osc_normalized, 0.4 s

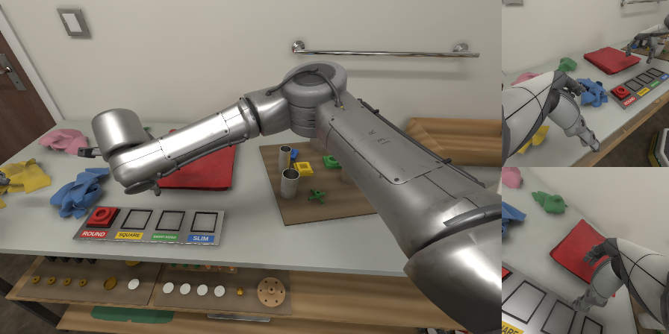R 648 95 113, 2 -1 -100, 96 -27 2, 85, tips 10 0 134, 26 102 135, 7 102 136, -11 43 71. L 640 490 147, -26 -43 -87, -85 53 0, 104, tips 9 10 133, 25 -112 135, 7 -113 135, -11 -113 131. Base. Head -15 40. Camera 138 -19 537, 74 -20 -64, -26 -97 0

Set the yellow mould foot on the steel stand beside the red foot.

[0.047, -0.617, 0.067, 0.006, -0.002, 0.043, -0.65, 0.000, 0.000, 0.000, 0.000, 0.000, 0.000, 0.000, 0.000, 0.000, 0.000, 0.000, 0.000, 0.000, 0.000, 0.000, 0.000, 0.000, 0.000, -1.00, 0.000, 0.000, 0.000, 0.000, 0.000, 0.000, 0.000, 0.000, 0.000, 0.000, 0.000, 0.000, 0.000, 0.000, 0.000, 0.000, 0.000]
